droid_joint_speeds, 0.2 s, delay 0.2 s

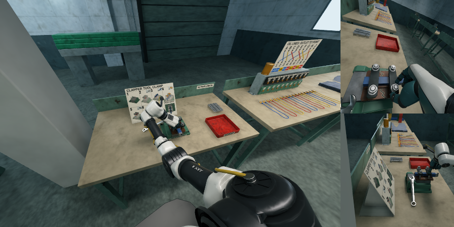R joints 40 1 61 -38 -112 126, 523 -363 990, 22 -17 -96, -68 -73 -2, 15, tips 15 26 124, 15 67 126, 6 43 74, -10 41 66, -21 39 59. Torso joints 456. Base. Camera 64 -49 1568, 65 -41 -65, -53 -85 0

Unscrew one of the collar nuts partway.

[0.00, 0.00, 0.00, 0.00, 0.00, 0.00, 0.93, 0.000, 0.009, 0.000, 0.000, 0.008, -0.003, 0.000, 0.000, 0.000, 0.000, 0.000, 0.000, 0.000, 0.000, 0.000, 0.000, 0.000, 0.000, 0.00]
